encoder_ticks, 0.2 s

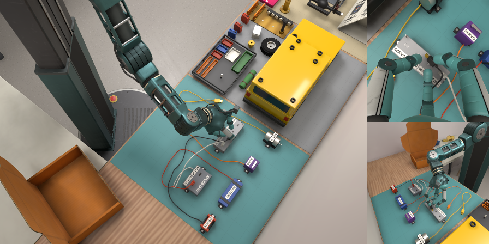R joints 50 19 60 58 -81 42, 488 -265 868, 55 -11 -83, -40 -91 -15, 25, tips 0 -21 153, 18 10 152, -17 10 152. Torso joints 811. Base. Camera 318 -731 2056, 0 39 -92, 100 -1 0
2620,2265,2726,2712,1127,2524,25,0,-21,153,18,10,152,-17,10,152,811,0,0,2048

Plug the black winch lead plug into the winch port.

2622,2282,2670,2718,1144,2484,24,0,-22,152,17,10,152,-18,10,153,811,0,0,2048
